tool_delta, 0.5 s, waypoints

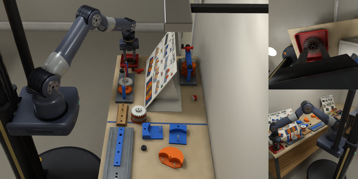R -55 1185 1617, 0 100 1, 100 0 10, 42. Base. Camera 2022, -2 67 75, 100 2 0

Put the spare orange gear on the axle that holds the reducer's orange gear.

R494500406500500500500 B501500500
